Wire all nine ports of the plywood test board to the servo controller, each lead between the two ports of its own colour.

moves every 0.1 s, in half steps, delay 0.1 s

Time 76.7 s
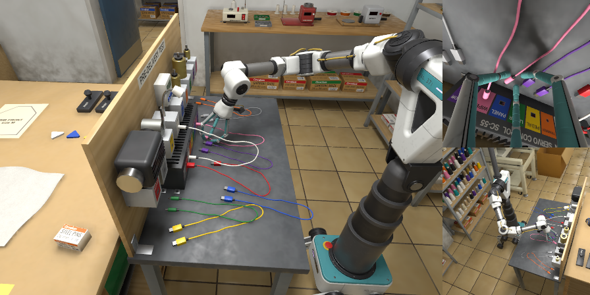C540 R490680481462592506484500401027t500479700i515510698m482510699e594613523

Rt500505500i500499502m504498500
Rt500505500i500498502m504498500
Rt500505500i499498502m504498500
Rt500505500i499498501m504498500
Rt500505500i498498501m504498500
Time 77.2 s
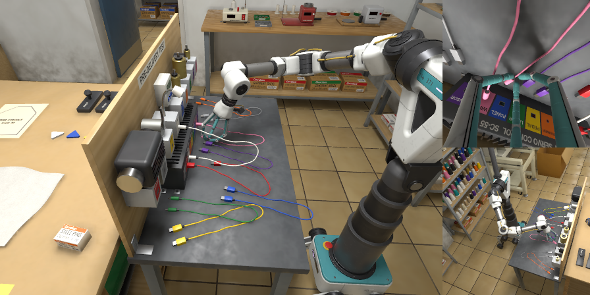C540 R490680481462592506484500401013t500488700i509507698m488507699e594613523

Rt500505500i498498501m504498500
Rt500500499i498497501m504497500
Ri497497501m500499500
Rt500500499i497497500
Rt500499500i497497500m498501500
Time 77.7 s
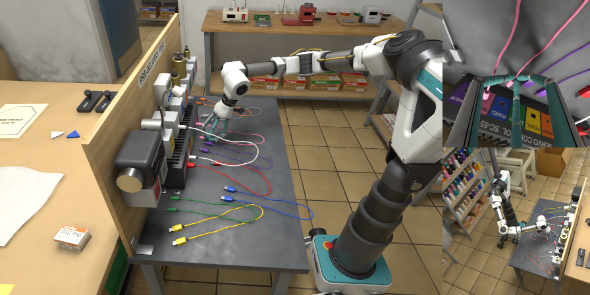C540 R490680482462592506484500401004t500490699i505504699m492505700e594613523

Ri497496500
Ri497496500
Ri496497500
Rt500504499i496497498m505497498
Rt500506498i494496497m508496497
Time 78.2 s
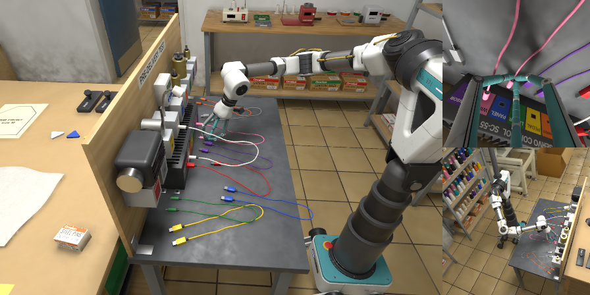C540 R490680482462592506484500401004t500488699i502502700m490506700e594613523

hold
hold
hold
Ri495497497m505497498
R501498497501500502500t500500499i502500498m500500499
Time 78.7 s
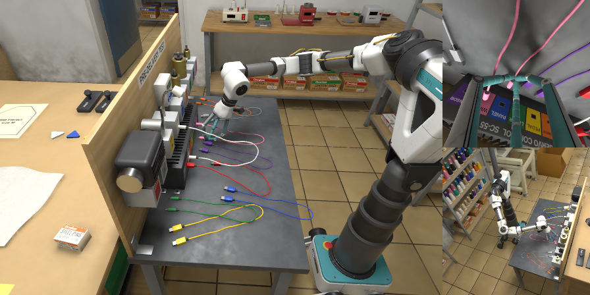C540 R490680482462592506484500401002t500489699i502502700m493504699e594613523

R495498498t500494500i510505500m494503500
R491498500t500492501i514507501m492505501
R491496500t500493501i514507501m493504501
Ri513508502
Rt500499500i512507502
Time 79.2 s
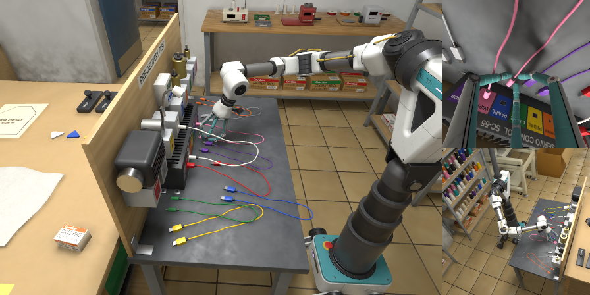C540 R488680482461592507484500401020t500481699i511506697m485509699e593613523

Rt500503500i504503503m502499500
Rt500505500i501500502m504498500
Rt500505500i500500502m504498500
Rt500505500i499499502m504498500
Rt500505500i499499501m504497500
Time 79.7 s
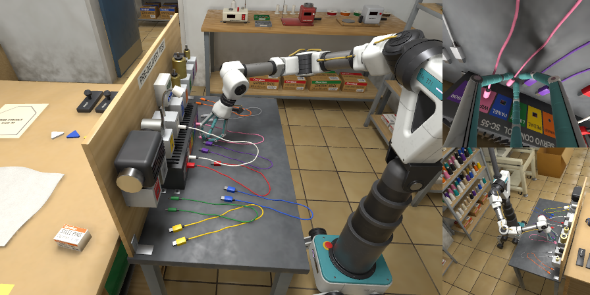C540 R488680482461592507484500401014t500486699i511507698m488507699e593613523

Rt500505500i499499501m504497500
Rt500505500i498498501m504497500
Rt500499500m500500499
Ri497498501m499500500
Ri497497501
